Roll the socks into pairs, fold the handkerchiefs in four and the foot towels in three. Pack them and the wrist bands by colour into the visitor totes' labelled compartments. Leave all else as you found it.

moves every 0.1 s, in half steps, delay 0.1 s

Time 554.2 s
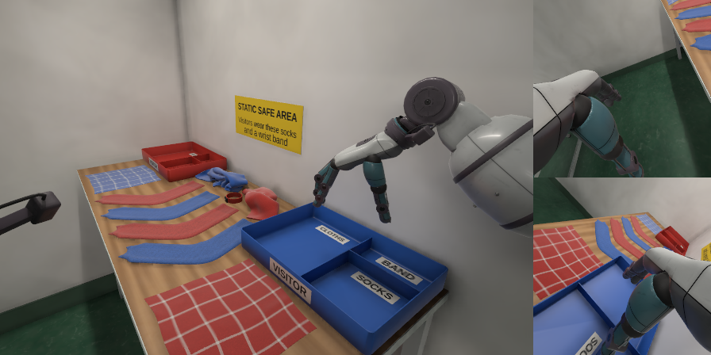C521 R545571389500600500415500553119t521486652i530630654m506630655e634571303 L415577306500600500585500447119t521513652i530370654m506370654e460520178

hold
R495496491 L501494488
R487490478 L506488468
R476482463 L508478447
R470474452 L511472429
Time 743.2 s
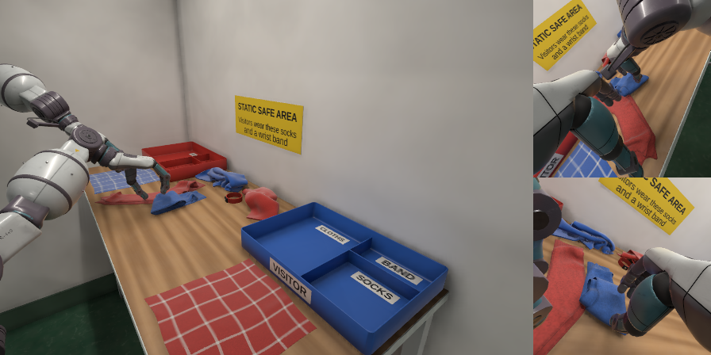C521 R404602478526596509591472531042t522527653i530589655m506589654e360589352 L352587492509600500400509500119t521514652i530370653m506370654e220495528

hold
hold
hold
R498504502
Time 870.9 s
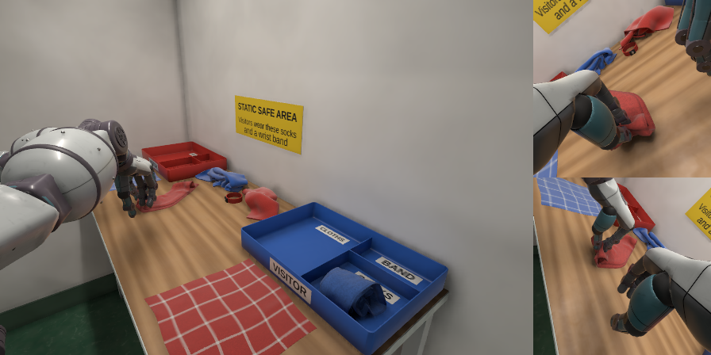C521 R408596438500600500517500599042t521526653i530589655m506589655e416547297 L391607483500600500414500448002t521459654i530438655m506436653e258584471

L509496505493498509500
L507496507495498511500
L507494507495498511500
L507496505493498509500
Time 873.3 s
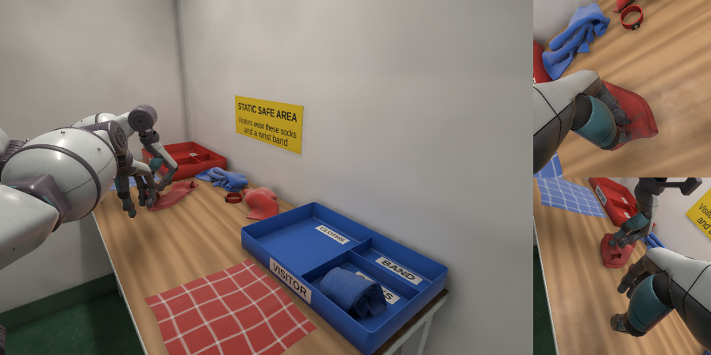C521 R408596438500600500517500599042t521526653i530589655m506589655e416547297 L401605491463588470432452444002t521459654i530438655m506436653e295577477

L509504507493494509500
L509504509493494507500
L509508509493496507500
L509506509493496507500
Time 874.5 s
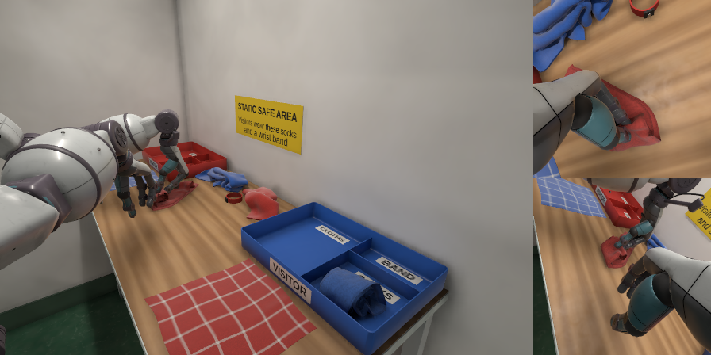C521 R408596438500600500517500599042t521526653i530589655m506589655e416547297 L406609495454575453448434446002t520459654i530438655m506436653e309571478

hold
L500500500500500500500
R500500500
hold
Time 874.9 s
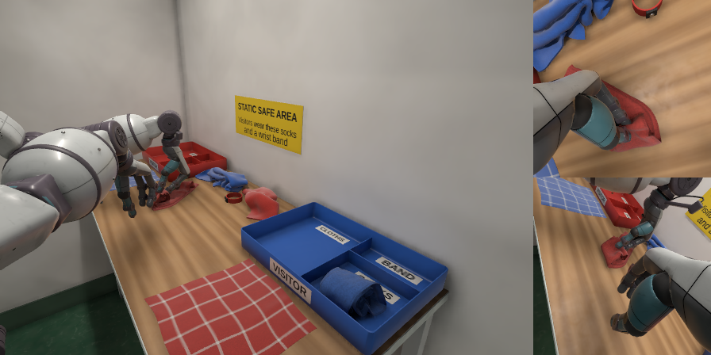C521 R408596438500600500517500599042t521526653i530589655m506589655e416547297 L406609496453574452448433447002t520459654i530438655m506436653e310571478

hold
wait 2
L502498500
hold
hold
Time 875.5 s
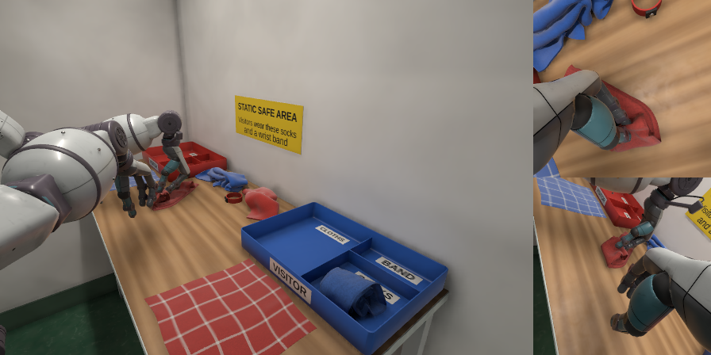C521 R408596438500600500517500599042t521526653i530589655m506589655e416547297 L407609496453574452448433447002t520459654i530438655m506436653e310571478

hold
L501500506498498502500
L505500511498494502500
L510500515496492503500e510486515
L510502517496490503500e509482521
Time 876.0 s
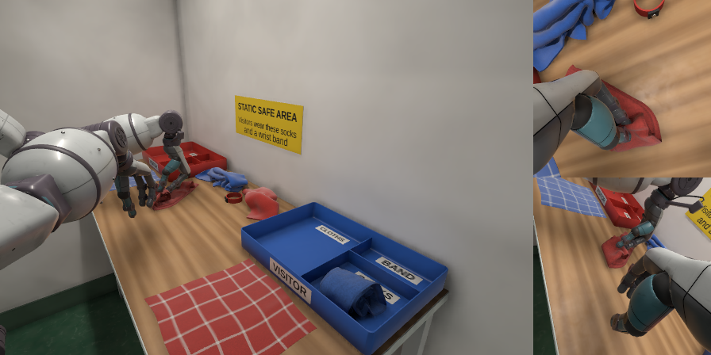C521 R408596438500600500517500599042t521526653i530589655m506589655e416547297 L407609497454573450450432446002t520459654i530438655m506436653e311569479

L508500517498492502500e506482521
L507498511498494500500e502486516
L503500506
hold
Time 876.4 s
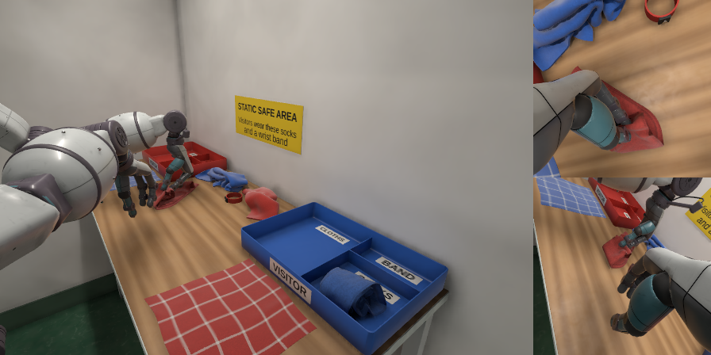C521 R409596438500600500517500599042t521526653i530589655m506589655e416547297 L409609500456572446454430445002t520459654i530438655m506436653e312566482

hold
L500498500
hold
L500500500t504466487i499518492m500505497
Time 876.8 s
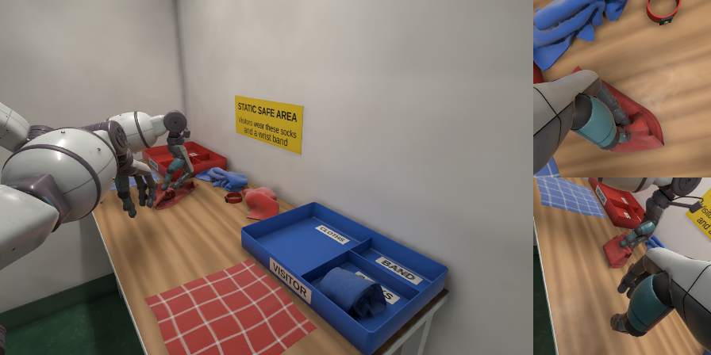C521 R408596438500600500517500599042t521526653i530589655m506589655e416547297 L409609500456572446454430445002t520459654i530438655m506436653e312567482

L502498502t503483494i500499499m500495499
L503496504502500502500t502501498i501486500m500485501
L503494504t502508500i503483500m500484502
L503492504t501512501i501484499m500486502
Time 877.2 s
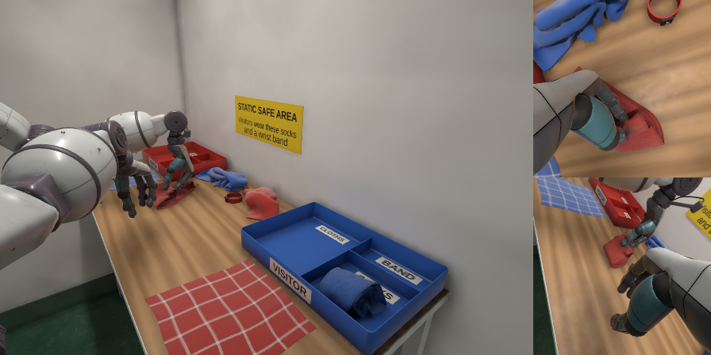C521 R408596438500600500517500599042t521526653i530589655m506589655e416547297 L410608500455572447455430445015t521460653i529426655m506423654e313566483

L503492504t500508501m500494501
L505494505t500502500i500497500m500499500
L504496502i500501500
L502498502
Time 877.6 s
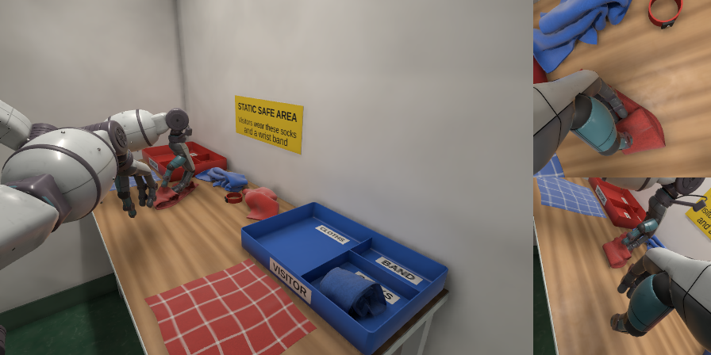C521 R408596438500600500517500599042t521526653i530589655m506589655e416547297 L410607501455572446455430445029t521467653i530417655m506417655e314565483

hold
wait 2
L502494502504502497500t500502500i500498500m500498500
L505486505509502491500t500506500i500494500m500494500
L507478507514500488500t500508500i500492500m500492500
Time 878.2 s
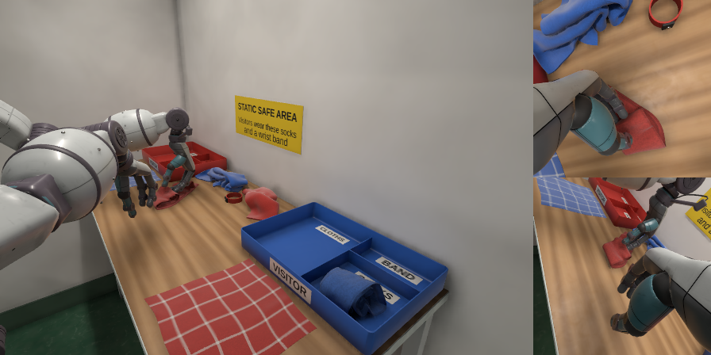C521 R408596438500600500517500599042t521526653i530589655m506589655e416547297 L411606502456573448453432444031t521467653i530417654m506416655e313565484

L505476507516500488500
L502476502516502486500
L498480496516502484500
L491484491518502484500
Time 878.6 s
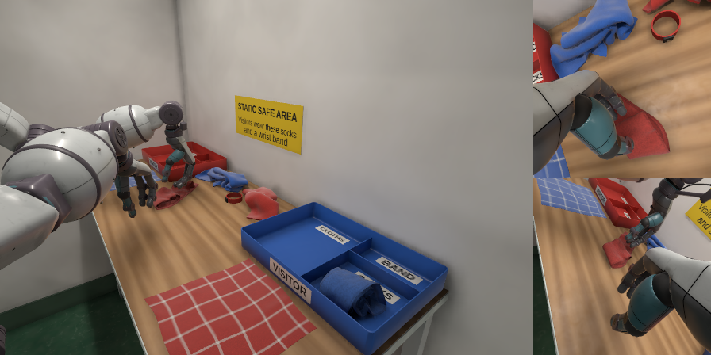C521 R409596438500600500517500599042t521526653i530589655m506589655e416547297 L412602503464583457446444437045t521474653i530409654m506409655e308568484

L488482486518502486500
L488484484516502486500
L488484484516504484500
L486488484518504484500
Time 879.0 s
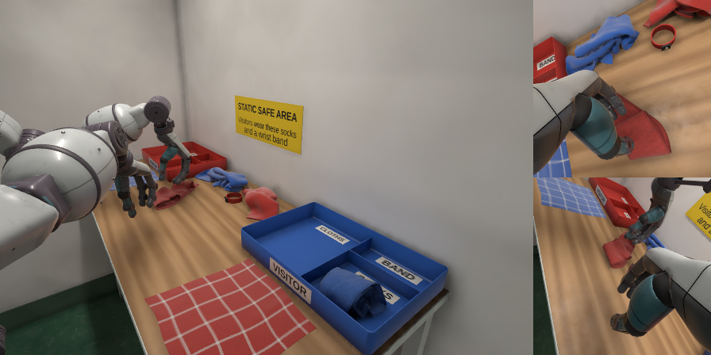C521 R408596438500600500517500599042t521526653i530589655m506589655e416547297 L410599501473591469440459432045t521474653i530409654m506409655e299572484

L486490482518502486500
L484496482516502486500
L480500479516504484500
L480502479516504484500
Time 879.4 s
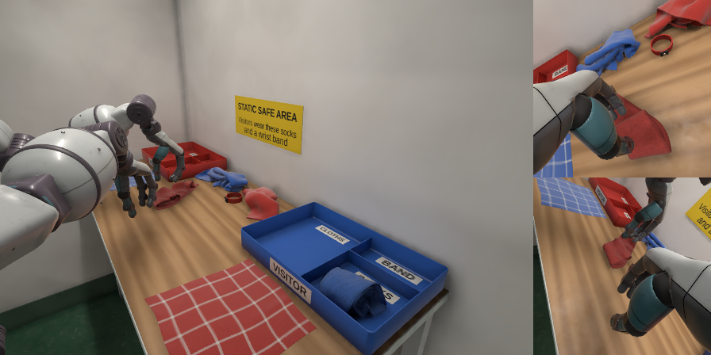C521 R409596438500600500517500599042t521526653i530589655m506589655e416547297 L407597498483597482434475429045t521474653i530409654m506409655e289575482

L478504479516504484500
L478506479516504484500
L479506477516504484500
L481504477516502484500e444510493
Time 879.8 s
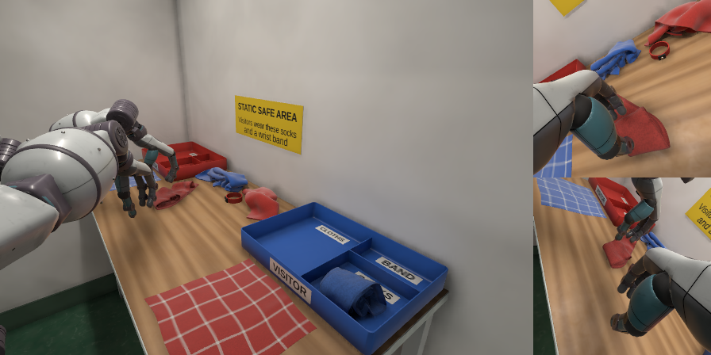C521 R408596438500600500517500599042t521526653i530589655m506589655e416547297 L404598494495600494430492429045t521474653i530409654m506409655e277579480

L480506479516502484500
L482508480516504486500
L484506484514504488500
L488502486509502489500
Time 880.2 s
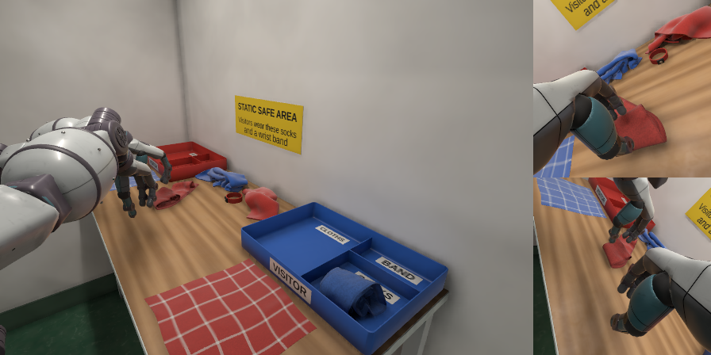C521 R408596438500600500517500599042t521526653i530589655m506589655e416547297 L400599490506600506429508430045t521475653i530409654m506409655e266580478

L489502489507502493500
hold
hold
hold
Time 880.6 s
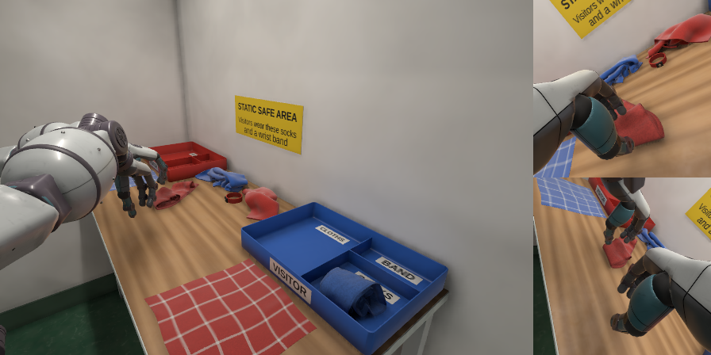C521 R408596438500600500517500599042t521526653i530589655m506589655e416547297 L398599489510599510428514432045t521475653i530409654m506409655e263581477

hold
L500510500502500496500
L500520498505502495500t500504500i500496500m500496500
L498530496507502493500t500505500i500495500m500495500
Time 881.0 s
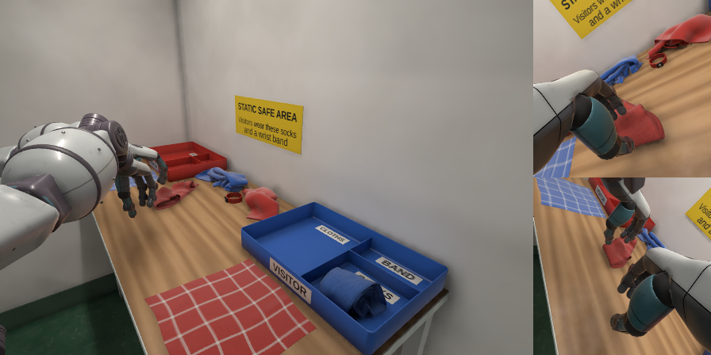C521 R409596438500600500517500599042t521526653i530589655m506589655e416547297 L399600489512599511429516432045t521475653i530409654m506409655e261581477

L500534496507502491500
L500540496507502491500
L500540496507502491500
L498530496507502493500
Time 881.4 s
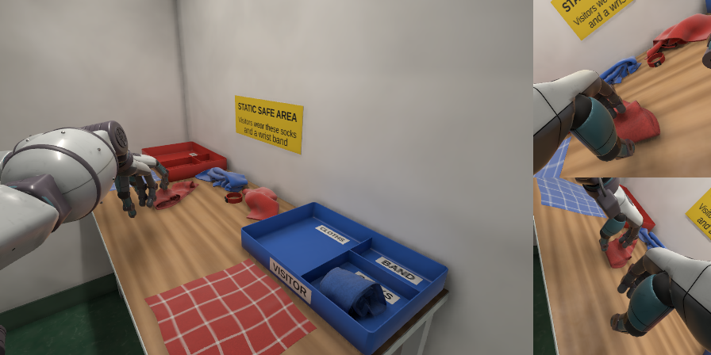C521 R408596438500600500517500599042t521526653i530589655m506589655e416547297 L399608488517597516429523434055t521479653i530404654m506404655e256583473

L498520498505502495500
L500510500
hold
hold
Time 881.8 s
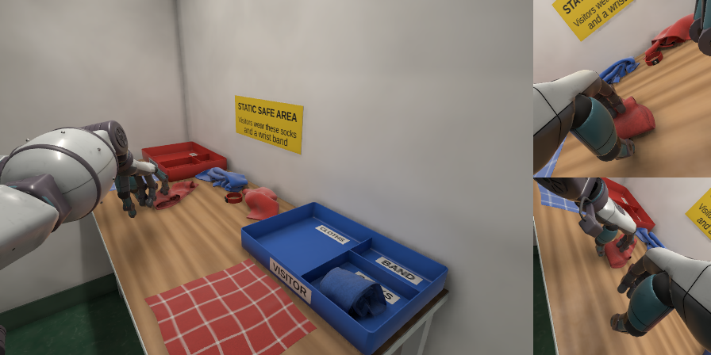C521 R408596438500600500517500599042t521526653i530589655m506589655e416547297 L399611488521596518429527435055t521479653i530404654m506404655e254583472

hold
L500500500
L500502500
L500504502
L502506502
hold
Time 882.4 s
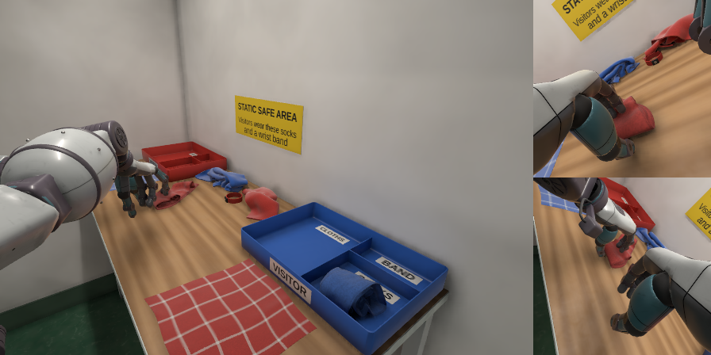C521 R408596438500600500517500599042t521526653i530589655m506589655e416547297 L399612488521596518429527435055t521479653i530404654m506404655e254583472

L502504500
L500504500
hold
hold
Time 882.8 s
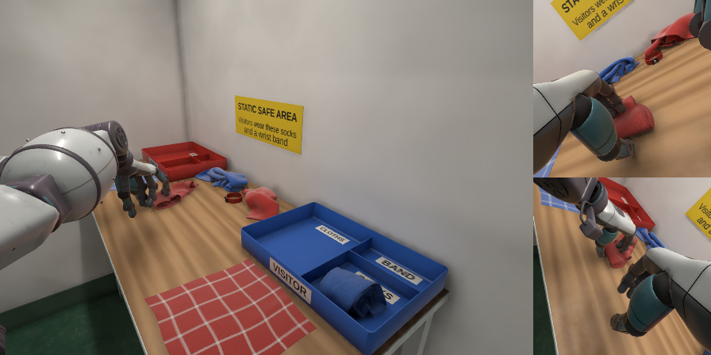C521 R408596438500600500517500599042t521526653i530589655m506589655e416547297 L399612488521596518429527435054t521479653i530404654m506404655e254583472

Lt501501500
hold
Lt500495500i500503500m500504500
L502500502t500495500i500505500m500506500
Lt500495500m500506500
L502500502t500496500i500505500m500506500
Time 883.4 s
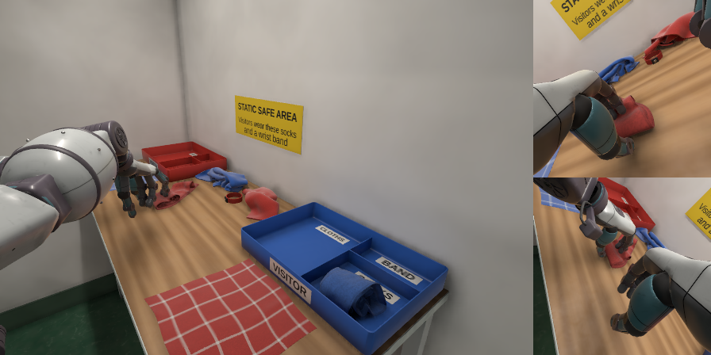C521 R408596438500600500517500599042t521526653i530589655m506589655e416547297 L400612489521596518429527435045t521474653i530409654m506410655e255583472

L502502502t500496500i500504500m500506500
Lt500496500i500504500m500506499
L502500502t500496500i500504500m500506499
L502502502t500496500i500504500m500506500
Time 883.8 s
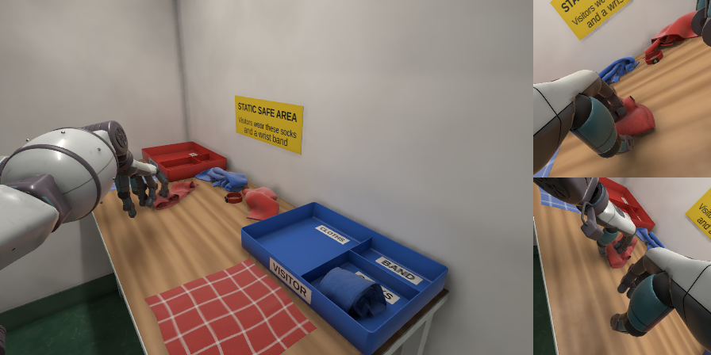C521 R408596438500600500517500599042t521526653i530589655m506589655e416547297 L400613489521596518429527435035t521470653i530414654m506417654e255583472

L504504502t500496500i500504500
L504506502t500495500i500504500m500505500
Lt500495500i500504500m500506500
L502506502t500495500i500504500m500506500
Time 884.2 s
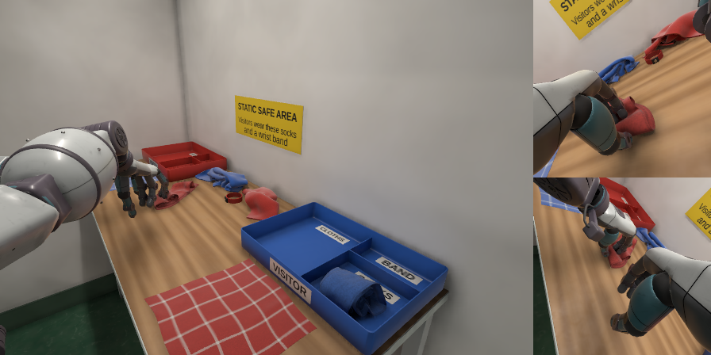C521 R408596438500600500517500599042t521526653i530589655m506589655e416547297 L400613489521596518429527435023t522464653i530419654m506423655e255583472

L502504502t500495500i500504500m500506500
L502504502502500500500t500495500i500505500m500506499
Lt500495500i500505500m500506499
L502504502t500495500i500505500m500506500
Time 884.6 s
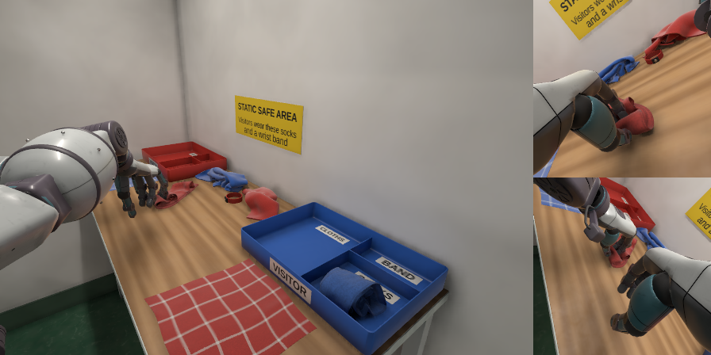C521 R408596438500600500517500599042t521526653i530589655m506589655e416547297 L401614490521596519429528436012t522459654i530424655m506429655e256583472

Lt499495500i500505500m500505500
Lt499494500i500505500m500506500
Lt499493499i500506500m500502499
Lt500492499i500506500
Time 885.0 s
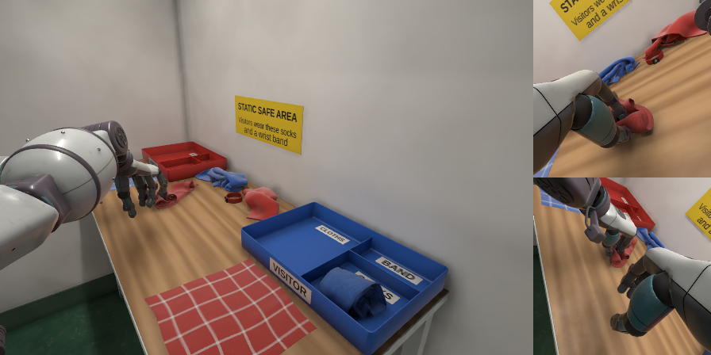C521 R408596438500600500517500599042t521526653i530589655m506589655e416547297 L401613490521596519429528436005t522456654i530429655m506432656e256583472

Lt500497499i500508499
Lt500495499i500504499m500503499
Lt501483495i499511496m500507498
Lt503471489i499518492m501510495
Lt504464485i499523490m501513494
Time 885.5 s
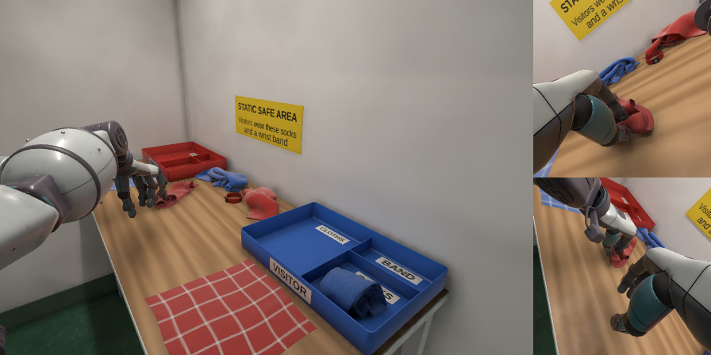C521 R408596438500600500517500599042t521526653i530589655m506589655e416547297 L401614490521596519429528436002t521454654i529432655m505433655e256583472

Li499523490
Lt504465485
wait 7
R502496500 L502498502498500502500
L502494504495498505500
L503488506493498507500
L505486507491496507500
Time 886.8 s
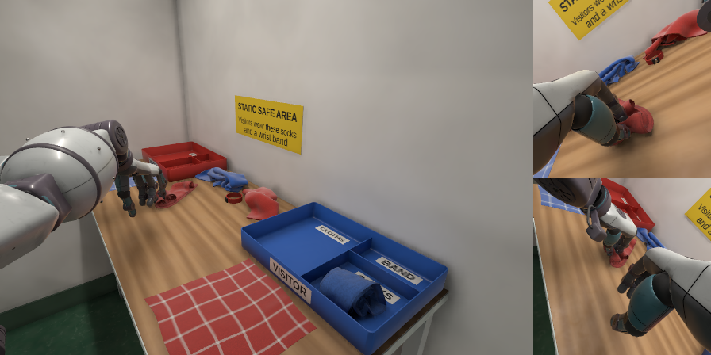C521 R409596438500600500517499599042t521526653i530589655m506589655e416547297 L401613490519597518429526435001t521454654i529432655m505433655e258583473

L507482507491496509500
L505482505491496509500
R500500500 L505484507491496509500
L507484509491496509500
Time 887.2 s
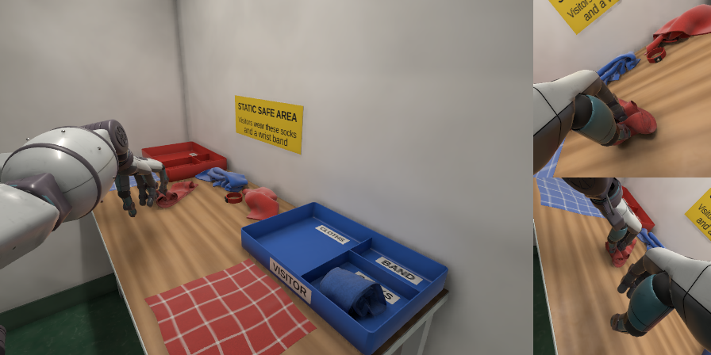C521 R409596438500600500517500599042t521526653i530589655m506589655e416547298 L402609491513598512429517432001t521454654i529432655m505434655e263583474

L509486509491496509500
L509490509491494509500t504464485
L509492511491494509500
L509492511491494509500i500523490
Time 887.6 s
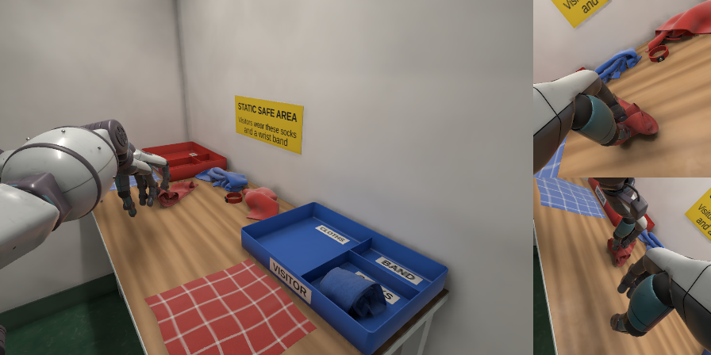C521 R409596438500600500517500599042t521526653i530589655m506589655e416547298 L404607493506600506431508428001t521454654i529432655m505434655e270582475

L509490511491494509500
L507492511491494509500
L509492511491492507500m501512494
L509492511491492507500i493520491
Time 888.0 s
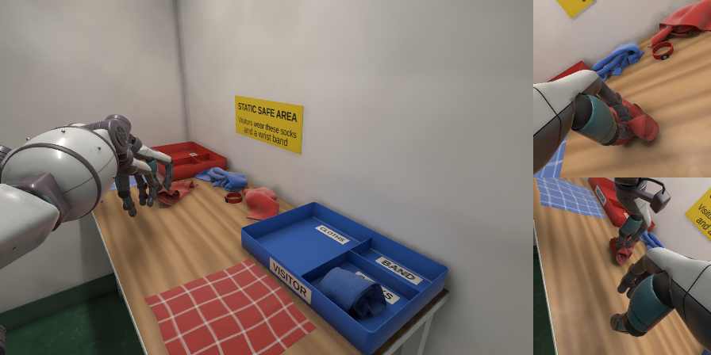C521 R409596438500600500517500599042t521526653i530589655m506589655e416547298 L405605495500600499434499425000t522454654i536435655m505434654e276581476

L509492511491494509500
L509492511491494509500m502510495
L509492511491494509500t504465485i490516493e529490510
L507494511491494507500e527490509
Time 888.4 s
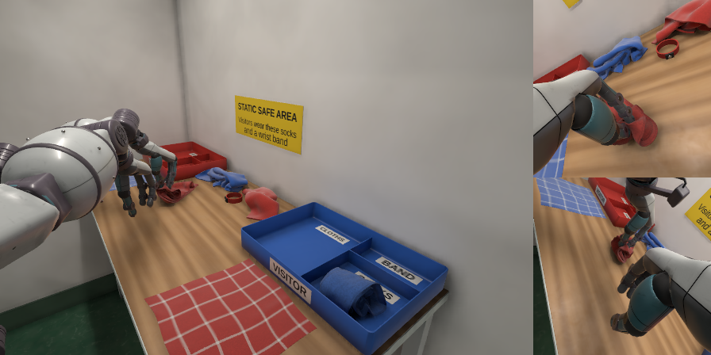C521 R409596438500600500517500599042t521526653i530589655m506589655e416547298 L407603497495600492438490422000t522453654i539437654m505435654e283580477

L508494513491494507500i491517492
L507498511491494507500i494520490m501511495
L506498513491492507500t506466485i497522490
L506500513491492507500
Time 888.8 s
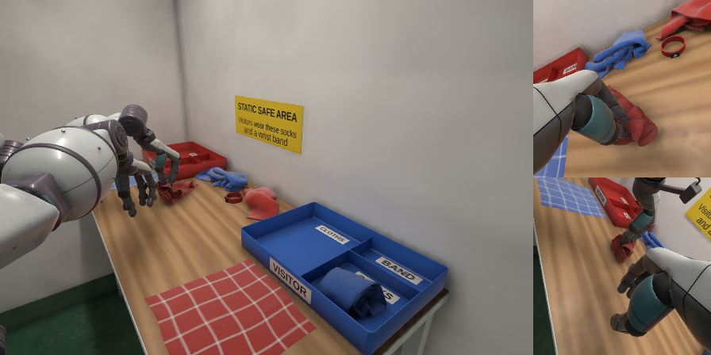C521 R409596438500600500517500599042t521526653i530589655m506589655e416547298 L408602499490598485442482420000t519452654i532434655m505434655e288578478

L506502515491494507500
L508500515489494505500
L506500515489494505500
L506502513491494507500
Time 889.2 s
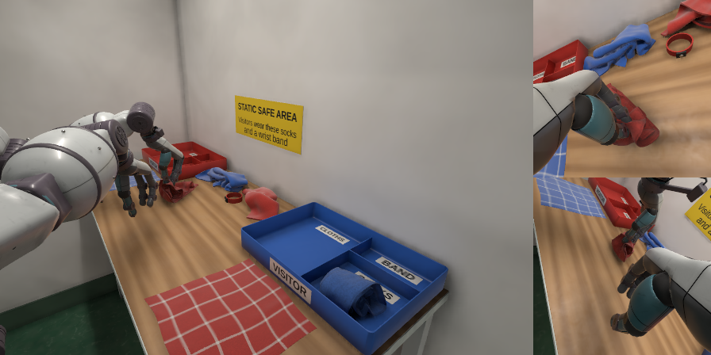C521 R409596438500600500517500599042t521526653i530589655m506589655e416547298 L409602502487596477447474419000t519452654i533435655m505434655e293577478

L506502513491492507500
L506502513491492507500
L506502515491494505500
L506500515491494505500
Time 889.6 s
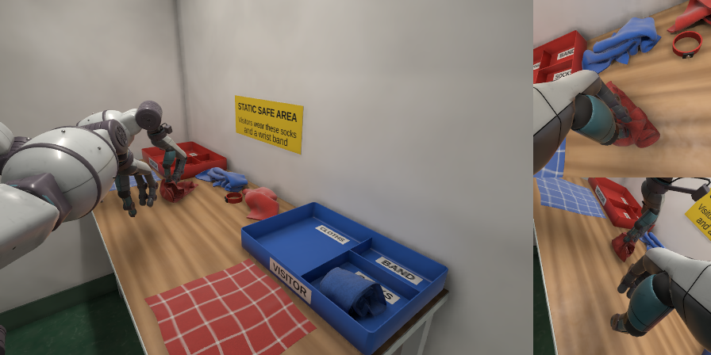C521 R409596438500600500517500599042t521526653i530589655m506589655e416547297 L410603504484594470453466419000t519452654i533435655m505434655e298575479

L506500515489492507500
L506502513489492507500
L506502515491494505500
L506502515491494505500
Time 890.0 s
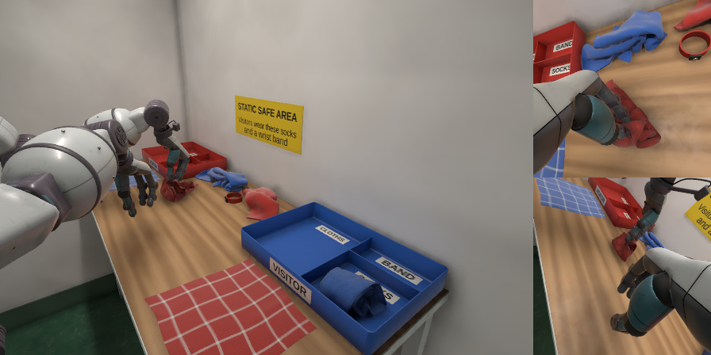C521 R409596438500600500517500599042t521526653i530589655m506589655e416547298 L412603507482591462459458419000t519452654i533435655m505434655e303573479

L504504515491494505500
L506506517489494505500
L506508519489494505500
L506510519489494505500
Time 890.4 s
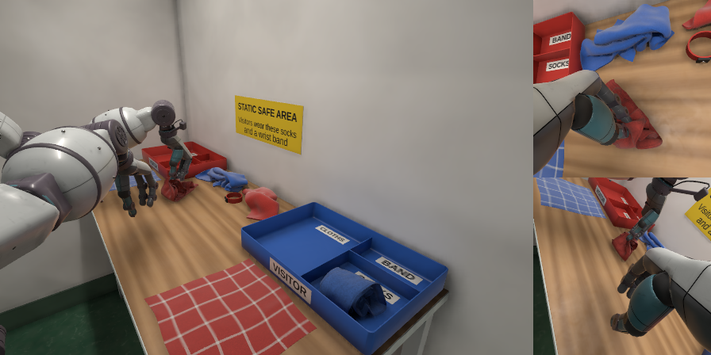C521 R409596438500600500517500599042t521526653i530589655m506589655e416547298 L413604510480587455464450421000t519452654i533435655m505434655e308570480

L506514517489494505500
L506512519489496505500
L506512519489496505500
L506512519489494505500
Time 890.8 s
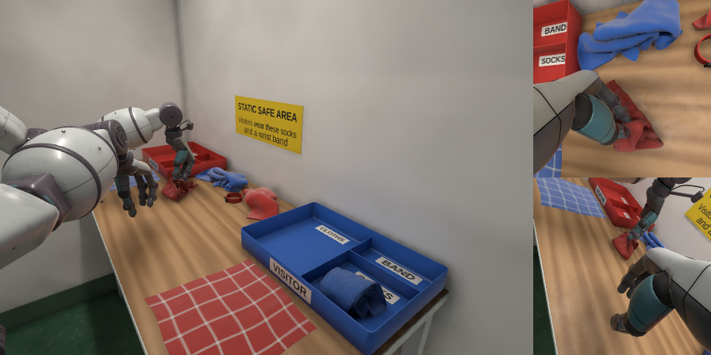C521 R409596438500600500517500599042t521526653i530589655m506589655e416547298 L414606513479582447469443424000t519452654i533435655m505434655e312567481

L506512515491494505500
L505510513492496503500
L505506511494498501500
L503504510496498502500
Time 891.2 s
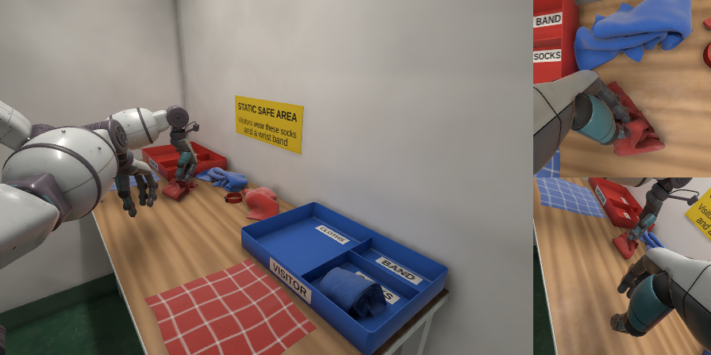C521 R409596438500600500517500599042t521526653i530589655m506589655e416547298 L415608516478577440473437428000t519452654i533435655m505434655e316564483

L502504504498498502500
hold
hold
hold
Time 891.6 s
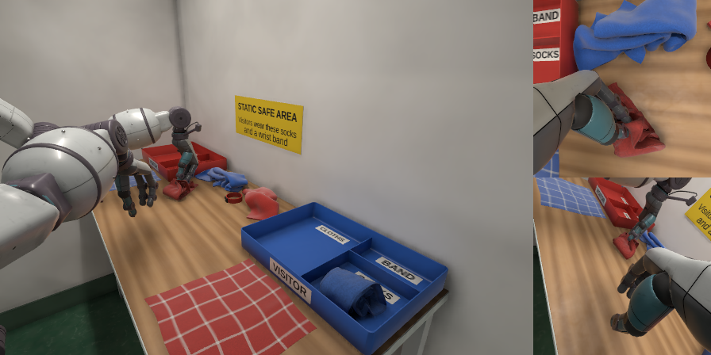C521 R409596438500600500517500599042t521526653i530589655m506589655e416547298 L415609517478576439474435428000t519452654i533435655m505434655e317564483

hold
hold
L498502502
hold
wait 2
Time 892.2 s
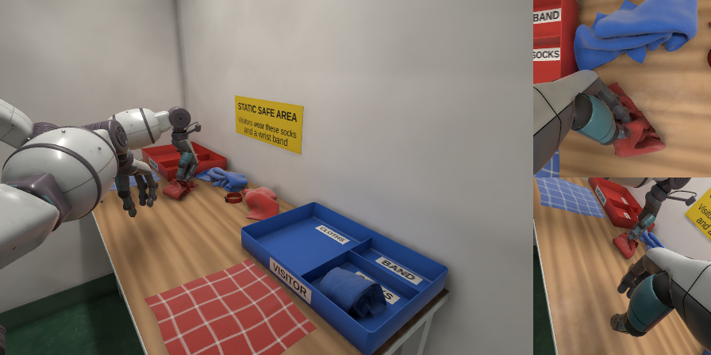C521 R409596438500600500517500599042t521526653i530589655m506589655e416547297 L415609517478576439474435428000t519452654i533435655m505434655e317564483

L502500502498500500500t506470487i496517492m501509495
L503500504t504487495i497504497m501498498
L503498506498500502500t503508499i499485501m500487500
L505496509498500502500t503515500i499486500m500486500
L505494511t503518500i499484499m500485500
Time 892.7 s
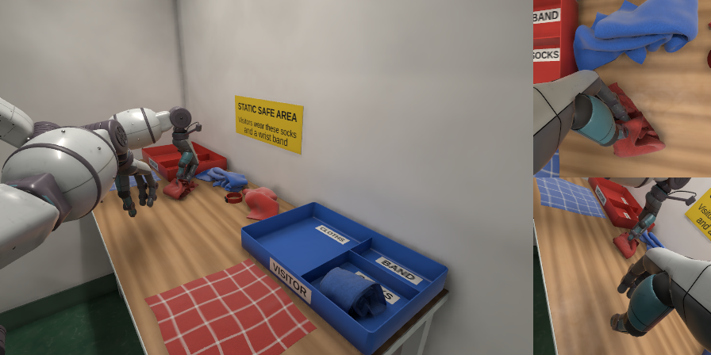C521 R409596438500600500517500599042t521526653i530589655m506589655e416547297 L416609518478575438475434429008t520454653i531427655m506426654e318562484

L505494511498500500500t501511500i499492499m500492500
L503494510t500503500i500497500m500497500
L503492510
L501494508m500501500
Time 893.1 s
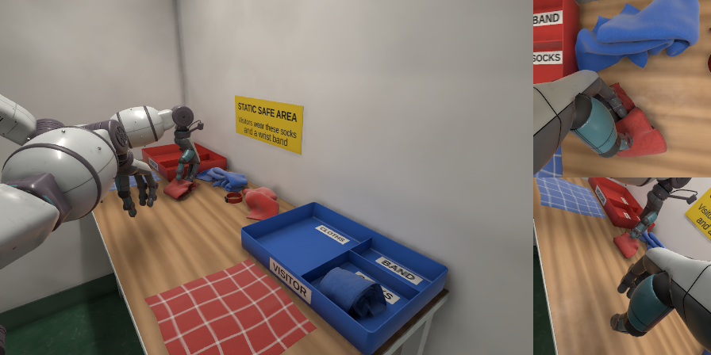C521 R409596438500600500517500599042t521526653i530589655m506589655e416547297 L417607520478574437474433430032t522468653i530416655m506416654e320560485

L502496504
hold
hold
hold
L500492502504502498500t500504500i500496500m500496500
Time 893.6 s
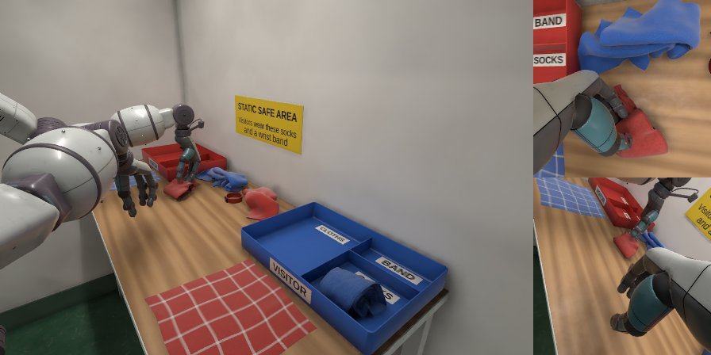C521 R409596438500600500517500599042t521526653i530589655m506589655e416547297 L417607521478575437474433430031t521468653i530417655m506417654e320560485

L502482504510502497500t500507500i500493500m500492500
L503474506515500496500t500510500i500490500m500490500
L501472506517500494500t500509500i500491500m500491500
L500472500519502492500
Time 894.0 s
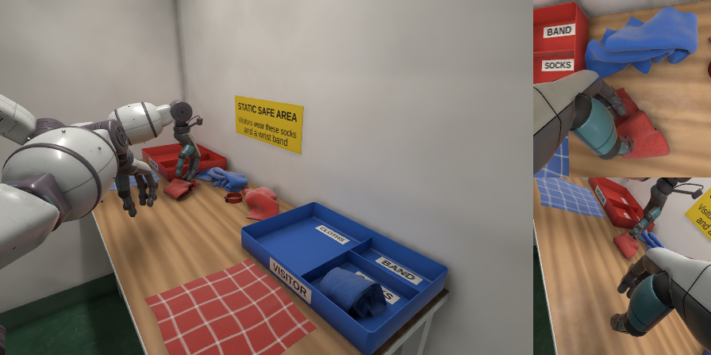C521 R409596438500600500517500599042t521526653i530589655m506589655e416547297 L417602523480581445472441424050t521477653i530406655m506407654e317561485

L497476494521502492500
L495480487521504492500
L494482483521504492500
L494484481521504492500
